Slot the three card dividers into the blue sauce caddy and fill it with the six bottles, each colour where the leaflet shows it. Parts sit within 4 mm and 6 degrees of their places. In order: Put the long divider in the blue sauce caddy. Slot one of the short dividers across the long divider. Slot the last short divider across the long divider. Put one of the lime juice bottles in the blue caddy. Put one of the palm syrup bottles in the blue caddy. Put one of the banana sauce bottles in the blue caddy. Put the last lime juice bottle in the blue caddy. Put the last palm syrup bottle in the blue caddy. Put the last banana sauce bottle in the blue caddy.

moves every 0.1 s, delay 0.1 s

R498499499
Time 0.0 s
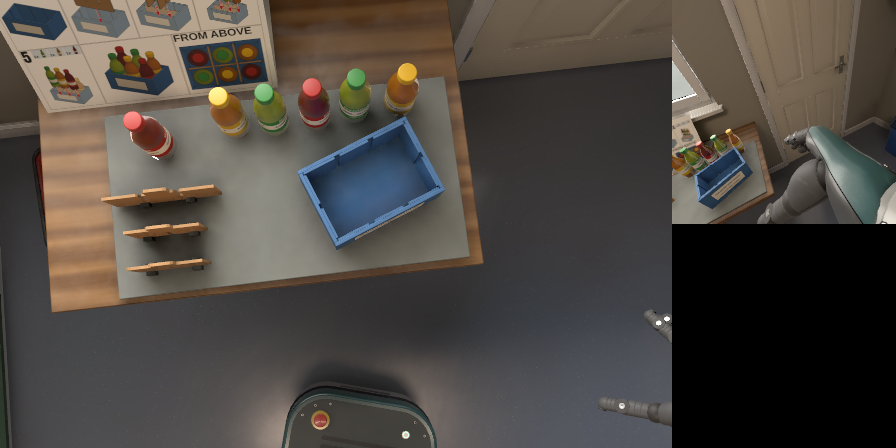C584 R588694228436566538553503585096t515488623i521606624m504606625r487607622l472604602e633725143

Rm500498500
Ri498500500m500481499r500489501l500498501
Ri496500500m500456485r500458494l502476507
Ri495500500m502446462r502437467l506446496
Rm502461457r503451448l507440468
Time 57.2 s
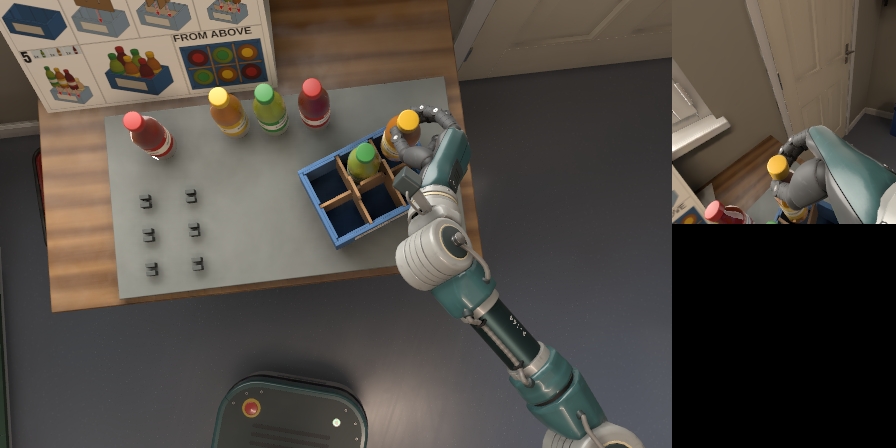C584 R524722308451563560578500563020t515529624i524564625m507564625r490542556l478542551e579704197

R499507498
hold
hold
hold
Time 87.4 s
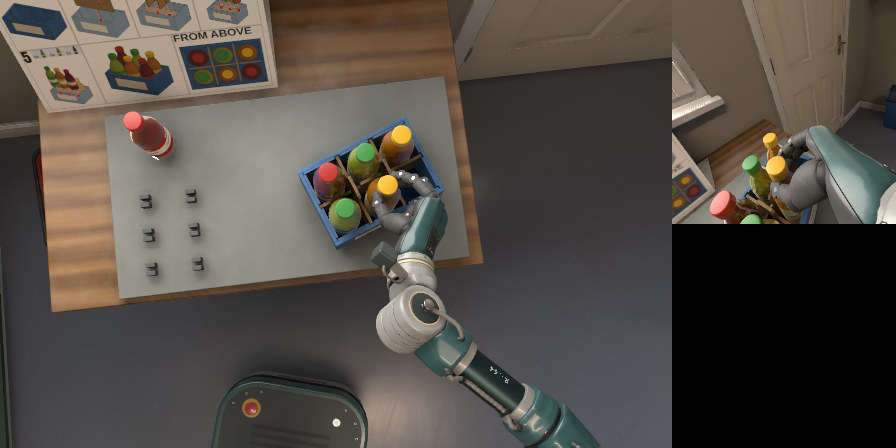C584 R518738287451563560578500563020t515527624i524563626m506562625r490543556l478542550e583715186

R498510499t502514496i498491497m500493497
Rt501505499i499497499m500498499
Rt499500500i500501500m500501500
Rt500499500i500502500m500502500
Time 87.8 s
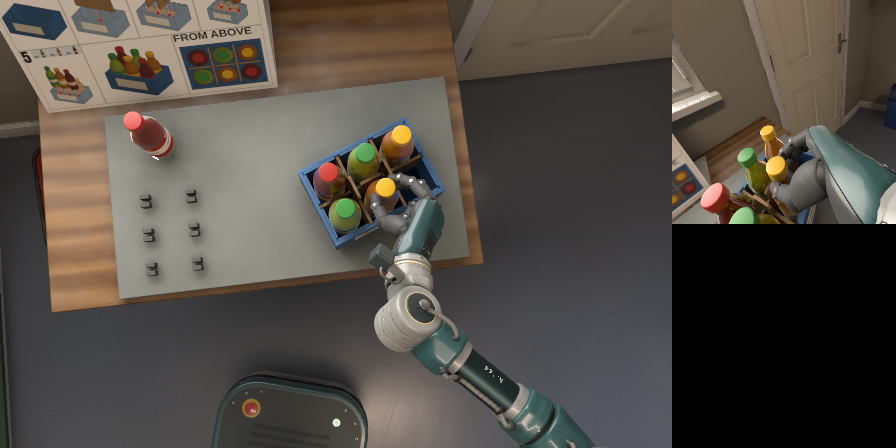C584 R518741287451563560578500563022t515526624i524563626m506562625r490543556l478542550e583717186

Rt500499500i500502500m500502500
R500500499t500498500i500502500m500503500
Rt500495500i500507500m500507500r500499501l500499501
Rt500490500i500510500m500511500r500499502l500499503
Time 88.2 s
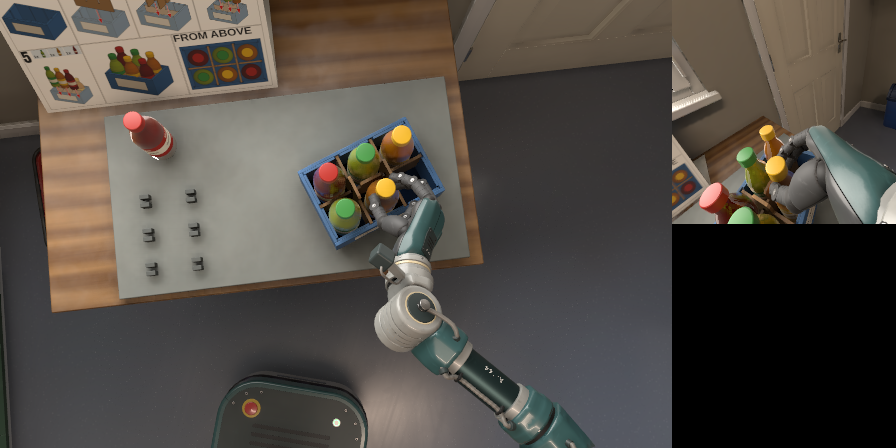C584 R518742287451563560578500563028t515523624i524566626m506566625r490543556l478542550e583717186

Rt500491500r500500505l501498506
Rt500497500r500499504l501500504
R498497499t500502500r500498506l500500502
R498487499r500499505l500500502e502492501
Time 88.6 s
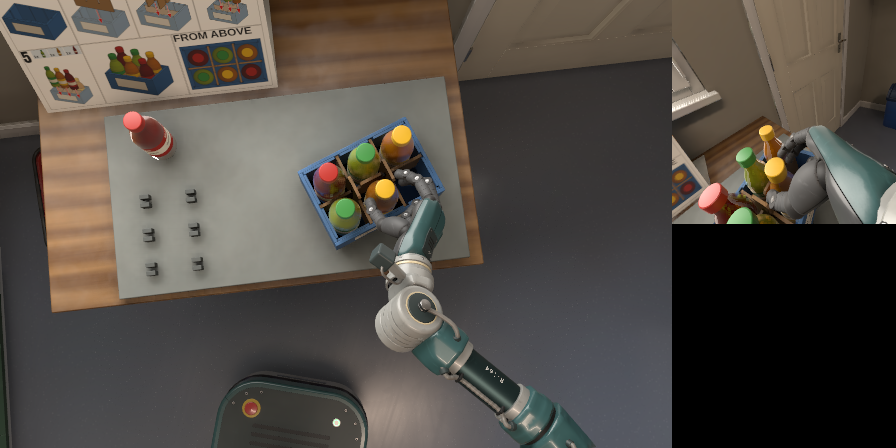C584 R518742287451563560578500563045t515515624i524576626m506576625r490541561l478540555e583716186

R497476500t500502500r500500504e502487504
R488466502r500500502e497486513
R475464505l501500502
R460472510r500500501
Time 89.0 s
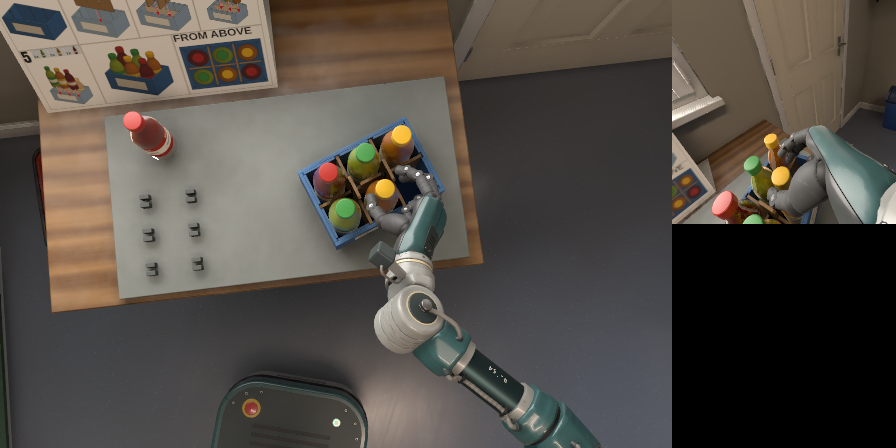C584 R516731288451563560578500563043t515518624i524576626m506576625r490540565l478540557e581711192

R451485512500500501500
R447493513501500501500l500499501e467504539
R447498513e464503537
R446499512e462503535
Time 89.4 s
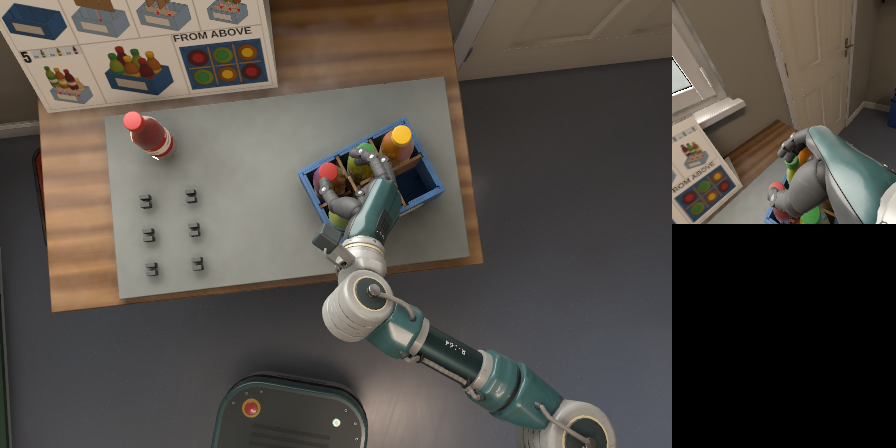C584 R496725293450563560578501563043t515518624i524576626m506576625r490540566l478539559e567713208

R446501512501500500500e459505532
R446500512e457505529
R446501512501500500500e456502526
R447500513501500501500e456500523
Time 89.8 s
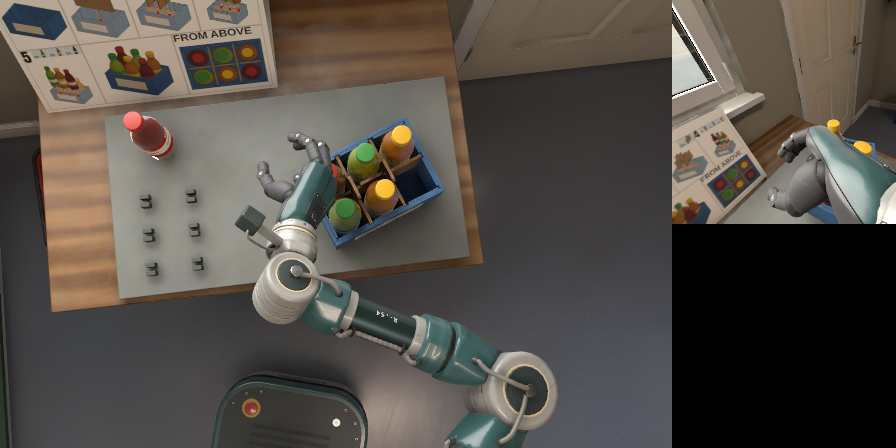C584 R473726299450562561578500563043t515518624i524576626m506576625r490540566l478539560e549714221

R447500513e453499521
R447501512501500500500e451499518
R446501512e449498515
R447500512501500501500e450497511
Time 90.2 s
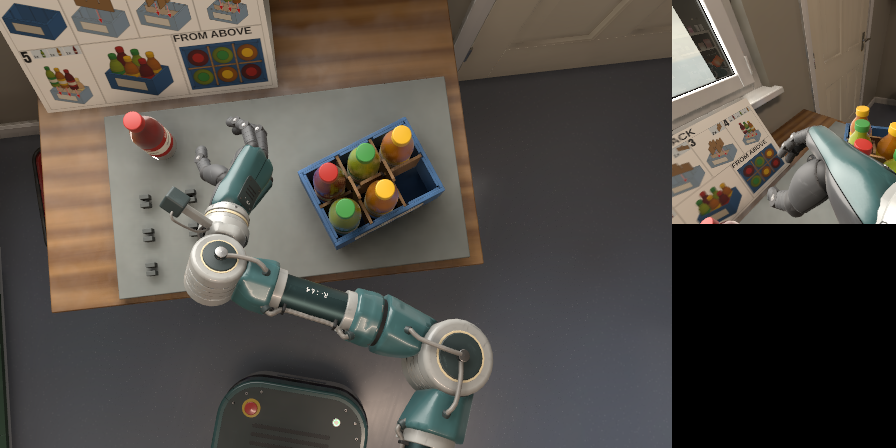C584 R451726304450561561578500563043t515518624i524576626m506576625r490540566l478539560e528713229

R447501512501500501500e452489509
R450504511e454479508
R455507510501500500500e457478505
R468509508e467490501
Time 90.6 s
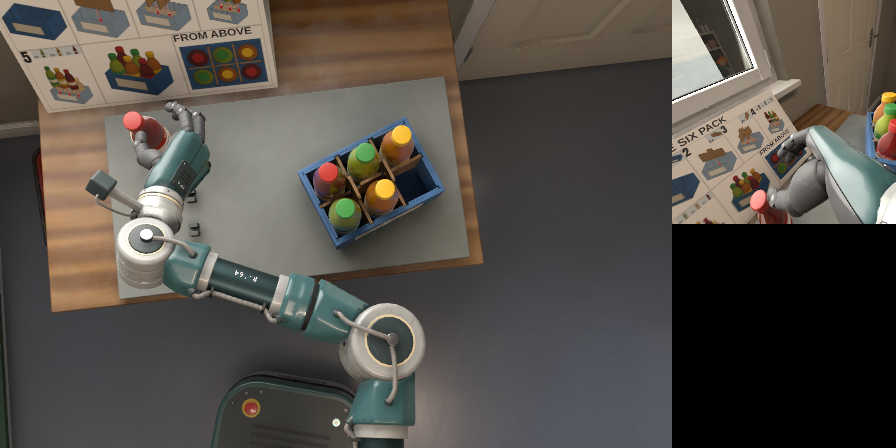C584 R429728309449560562578501563043t515518624i524576626m506576625r490540566l478539560e508706232

R481511504e478500499
R493508501
hold
R501500499
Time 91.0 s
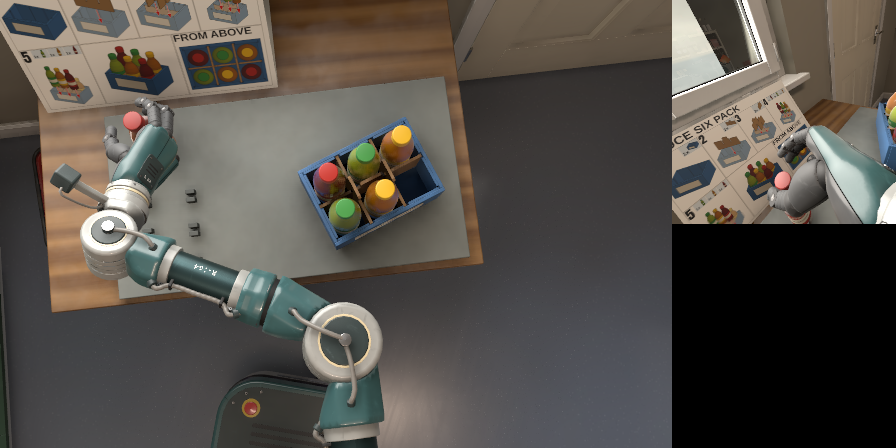C584 R422731311449560562578500563043t515518624i524576626m506576625r490540566l478539560e502707232

hold
hold
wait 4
R499508500
R498516501
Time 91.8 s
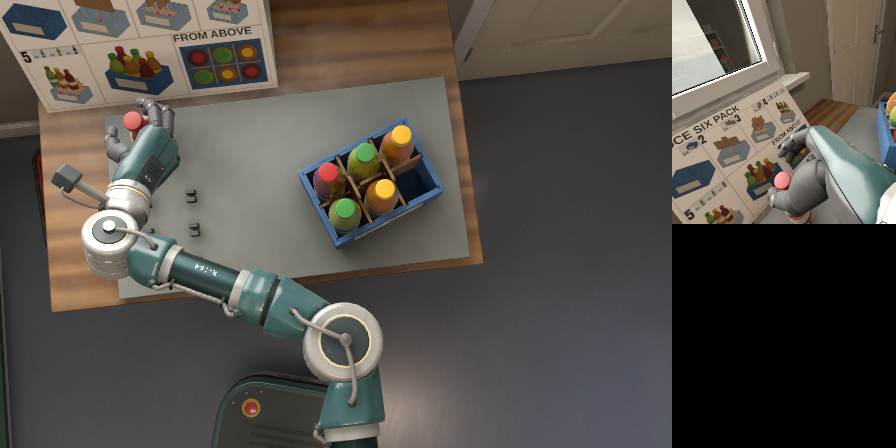C584 R422732311449560562578501563043t515518624i524576626m506576625r490540566l478539560e502707232

R497522501
R499522500t500502500i500496500m500497500
R500520499t500505500i500494500m500495500
R500515499i500494500m500495500
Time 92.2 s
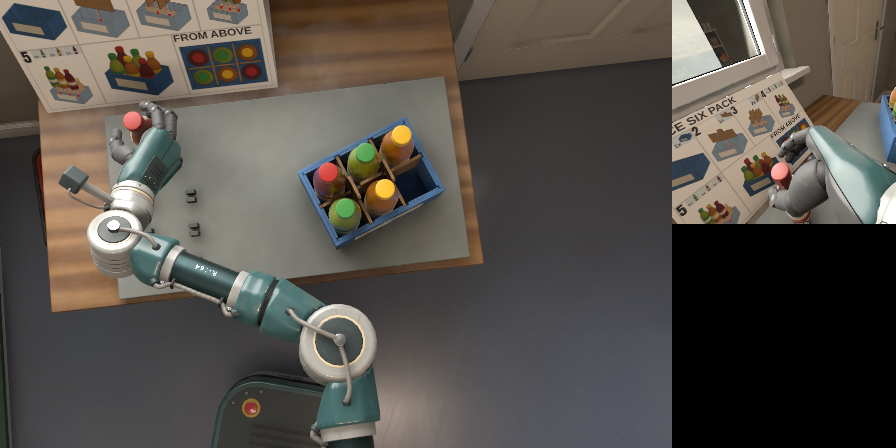C584 R421741312449560562578501563040t515519624i524573626m506574625r490540566l478539560e501712231

R500509498t500504500i500493500m500495500e500502499
Rt500504500i500493500m500495500
R500499499i500496500m500495500
Rt499504500i500500499m500495500
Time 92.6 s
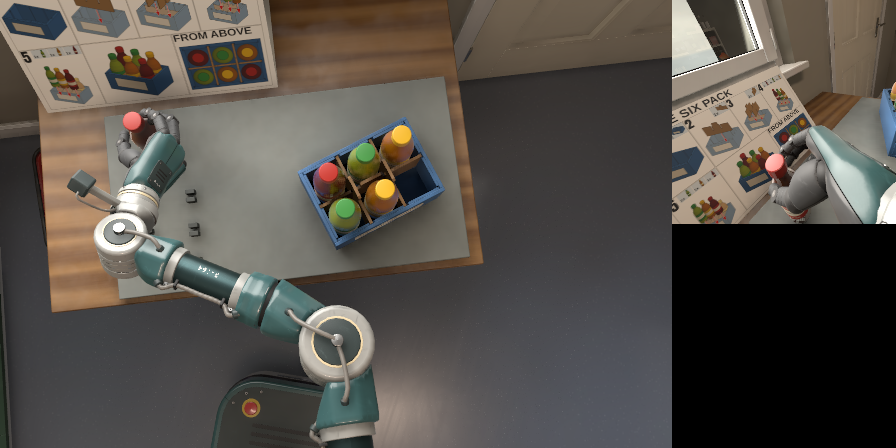C584 R421744312449560562578501563027t516524624i524566626m506567625r490540566l478539560e501713230

Rt499504500m500495500
Rt500504500m500499500
Rt501506498i499495499m500496498r500500499
Rt501513496i499491498m500493496r500500497l501501498
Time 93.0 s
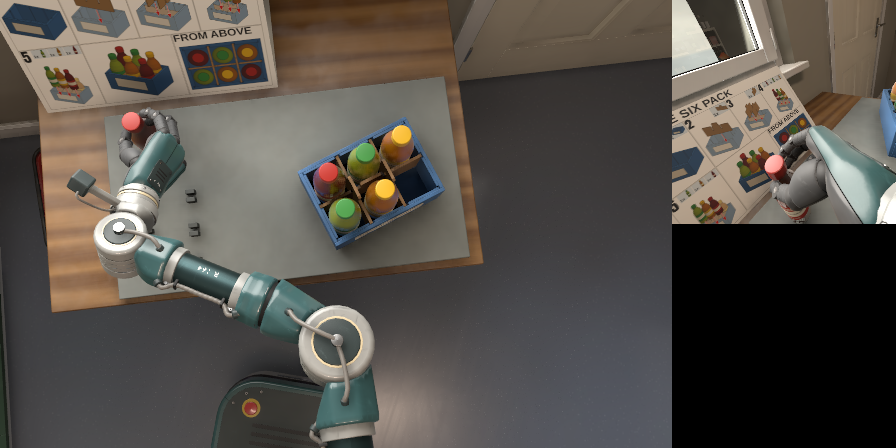C584 R421744312449560562578501563023t515527624i524566625m506565626r490540566l478539560e500713230

Rt502519494i499488497m499489495
R500497499i499490497r500500497l501501497
R500489499i499491498r500500497
R501478499r500500497l500500498
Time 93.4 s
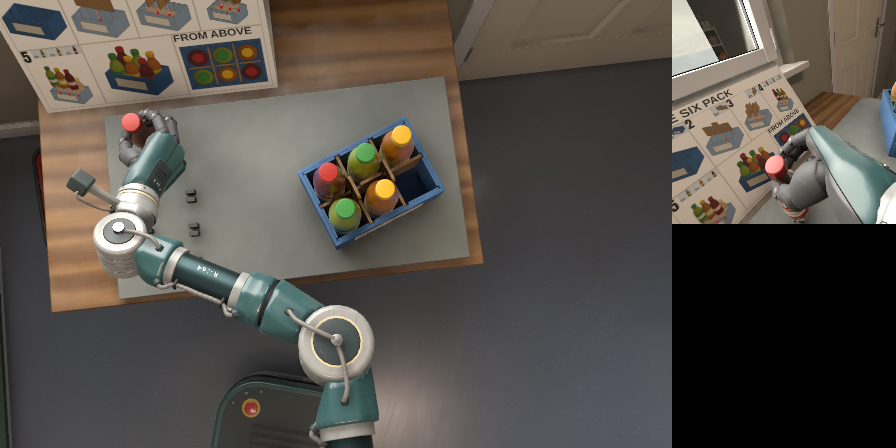C584 R421743312449560562578501563021t514527624i524564625m506564625r490540562l479540556e500712231

R504465498r500500497l500500498
R510457497e512480505
R519453496m500491497r500501497l500501498e520475506
R528453495e530472505
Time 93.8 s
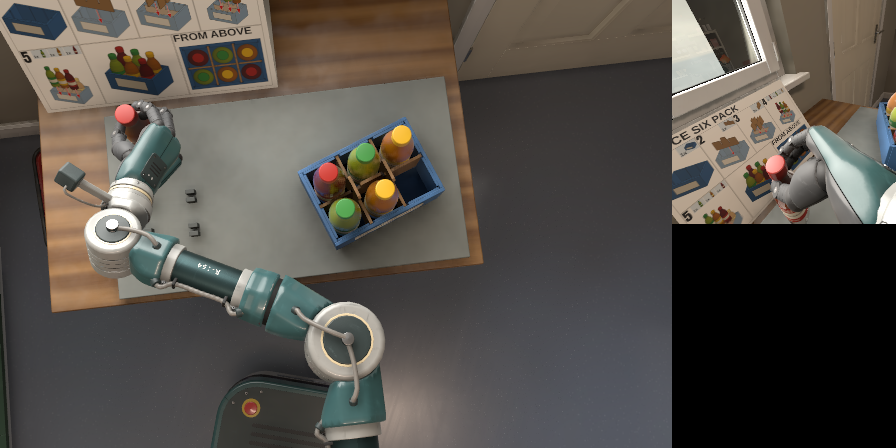C584 R425727311449560562578500563021t514528624i524564626m506563625r490541559l479540554e506704232

R537457493i498490497m500492497r500501497l500501498e537475503
R543463491e544481499
R547470490e546486496
R549474490499500500500r500501499l500501499e546489493
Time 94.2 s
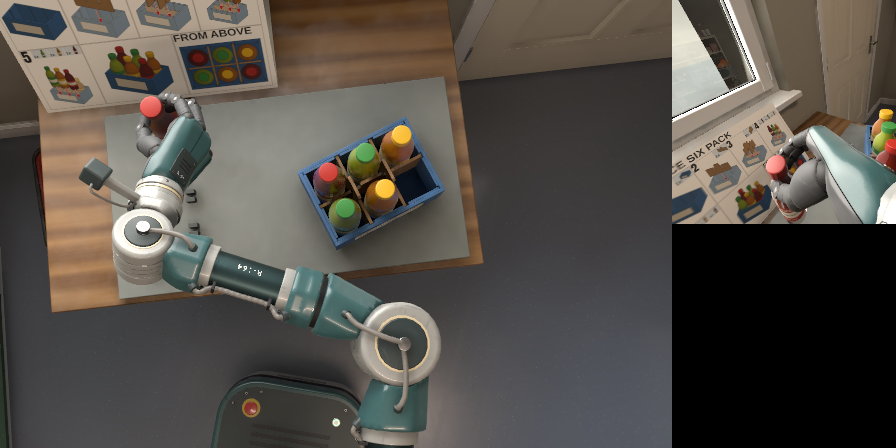C584 R442712309449560562578500563021t514528624i523564625m506563625r490541557l478541552e523696232

R550476490e548492489
R551476490e546491487
R551478490e545494485
R551480490
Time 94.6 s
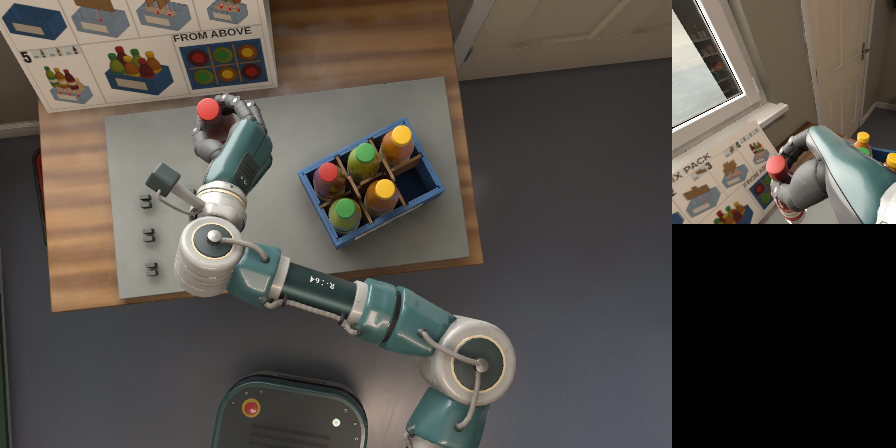C584 R464702305450561561578501563021t514528624i523564625m506563625r490542556l478542551e543692227

R551480490
R551481490499500499500
R551483490
R552484490
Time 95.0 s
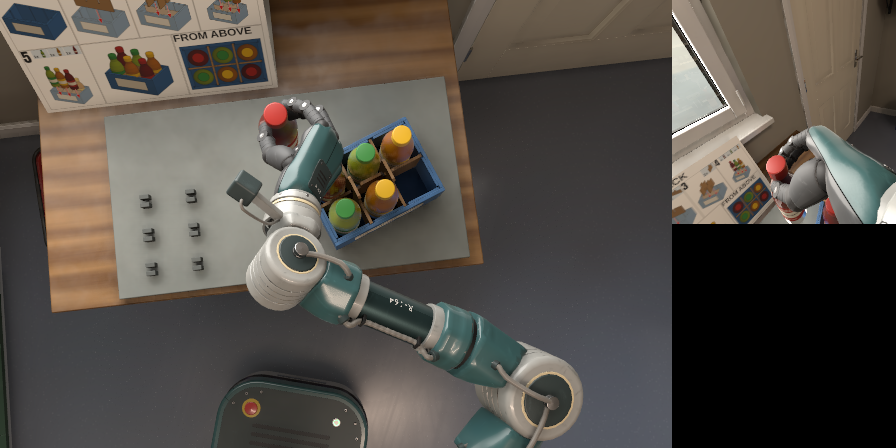C584 R486695301450562561578500563021t514528624i523564625m506563625r490542556l478542551e560692218

R552486489e538491467
R553487489e537492465
R553489489e533498465
R553495489499499500500e530504464
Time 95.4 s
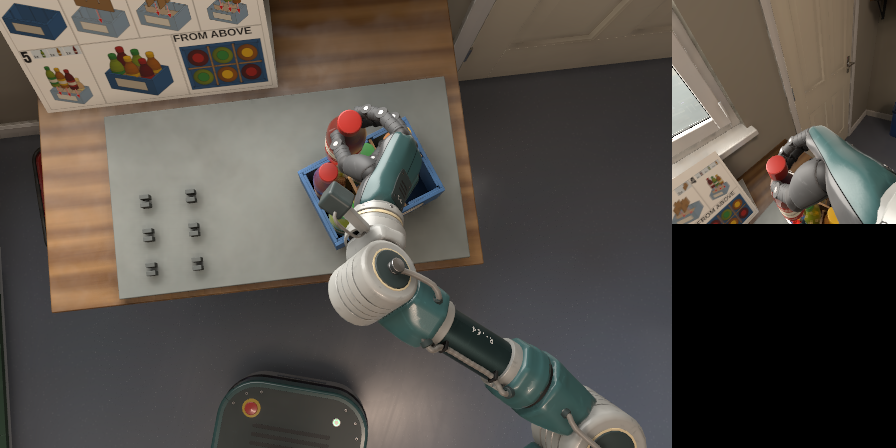C584 R509690297450562561578500563021t514528624i523564625m506563625r490542556l478542551e575690204

R550506490e527508464
R545520491e524511464
R532532493500500499500t504518495r499501500
R519539495
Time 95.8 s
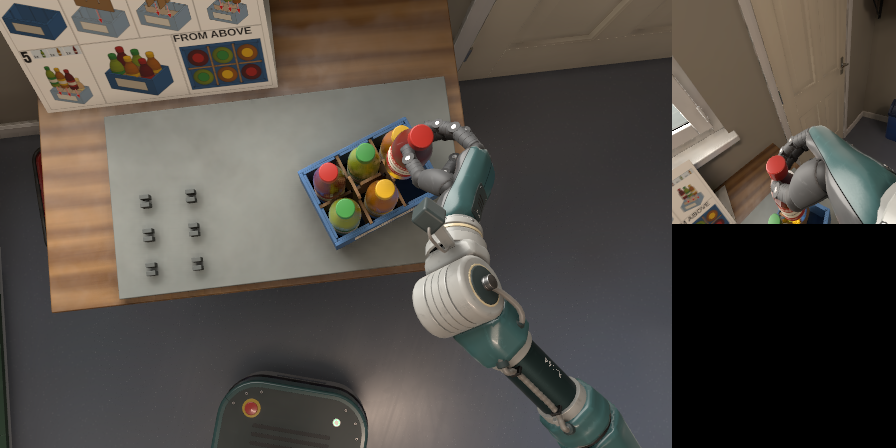C584 R528698294450563560577500564021t514528624i523564625m506563625r490542556l478542551e585694189

R508538498
R502532499
R499521499
R499513498
